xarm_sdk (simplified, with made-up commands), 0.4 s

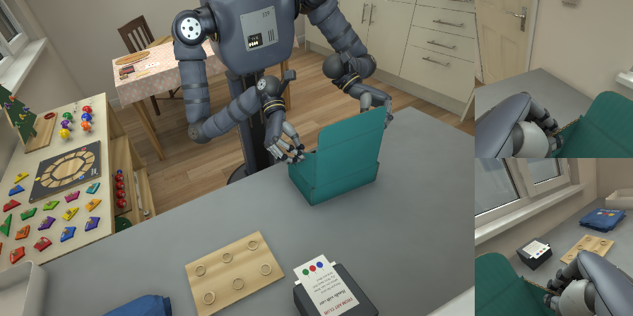R 538 -105 936, 68 37 -64, 48 -88 1, 0, tips 16 38 124, 22 50 126, 4 50 124, -12 50 120, -27 49 109. L 546 125 936, 65 -43 -63, -55 -83 -1, 0, tips 15 -40 124, 18 -53 126, 4 -52 124, -13 -49 121, -28 -49 109. Base. Camera 997 -373 1410, -74 17 -65, 36 92 -17
right.set_servo_cartesian([537.5, -105.3, 935.6, 179.3, -50.3, 29.3])
right.set_gripper_position(0)
right.move_thumb(15.8, 37.7, 124.0)
right.move_index(21.7, 50.0, 125.5)
right.move_middle(4.4, 50.3, 124.1)
right.move_ring(-12.1, 50.0, 120.0)
right.move_little(-27.3, 48.9, 109.4)
left.set_servo_cartesian([546.3, 125.0, 936.2, -179.5, -50.7, -34.0])
left.set_gripper_position(0)
left.move_thumb(14.9, -39.9, 123.8)
left.move_index(17.8, -52.9, 125.6)
left.move_middle(3.8, -51.9, 124.4)
left.move_ring(-12.5, -49.4, 121.2)
left.move_little(-27.7, -49.0, 109.1)
base.move(0.0, 0.0, 0.0)

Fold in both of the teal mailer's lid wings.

right.set_servo_cartesian([528.1, -88.4, 928.1, 179.5, -49.9, 28.3])
right.move_thumb(17.5, 61.7, 114.0)
right.move_index(19.1, 33.5, 118.5)
right.move_middle(4.2, 48.2, 122.6)
right.move_ring(-12.2, 49.8, 120.4)
right.move_little(-27.2, 48.8, 109.4)
left.set_servo_cartesian([536.0, 109.1, 928.6, -180.1, -50.4, -32.5])
left.move_thumb(16.9, -62.9, 113.8)
left.move_index(19.3, -37.6, 119.2)
left.move_middle(4.8, -48.9, 123.4)
left.move_ring(-12.5, -47.4, 120.2)
left.move_little(-27.8, -49.0, 109.1)
base.move(0.1, 0.0, 0.0)
